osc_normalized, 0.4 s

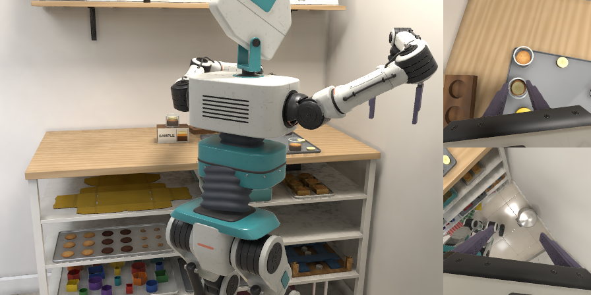R 340 -399 234, 0 0 -100, 0 -100 0, 128. L 686 241 72, 31 -14 -94, -40 -91 0, 50. Base. Camera -1274 -777 560, 81 53 -27, 55 -84 1

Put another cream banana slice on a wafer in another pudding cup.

[0.000, 0.000, 0.000, 0.000, 0.000, 0.000, -1.00, -0.008, -0.129, 0.053, -0.009, -0.041, -0.040, 0.22, 0.000, 0.000, 0.000]
